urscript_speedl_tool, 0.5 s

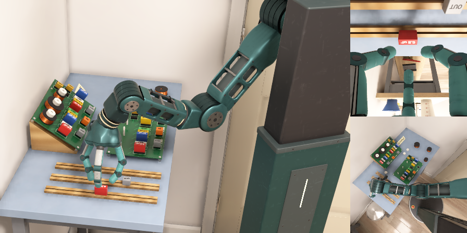R -136 879 1105, -2 93 -37, 83 -19 -53, 47, tips 0 -32 152, 28 16 153, -27 16 153. Base. Camera 949, 4 52 85, 100 -7 0

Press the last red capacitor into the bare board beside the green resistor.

speedl(in_tool([0.012, -0.009, 0.039, 0.00, 0.00, 0.00]), a=5)
rq_move(174)
set_thumb([0.000, 0.000, 0.000])
set_index([0.000, 0.000, 0.000])
set_middle([0.000, 0.000, 0.000])
set_base([0.000, 0.000, 0.000])
